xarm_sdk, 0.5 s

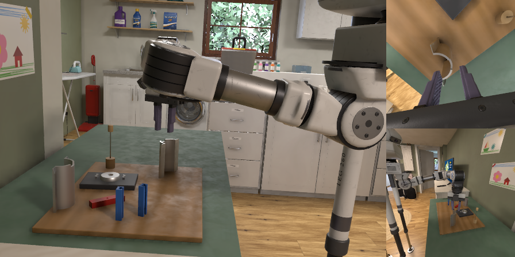R 558 -405 150, 0 0 -100, 78 -63 0, 32. Base. Camera 671 622 372, -19 -96 -21, -98 18 5
arm.set_servo_cartesian([558.1, -405.1, 150.0, 179.8, 0.2, 51.1])
arm.set_gripper_position(251)
base.move(0.0, 0.0, 0.0)

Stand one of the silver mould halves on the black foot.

arm.set_servo_cartesian([561.9, -403.6, 108.5, 179.8, 0.2, 51.1])
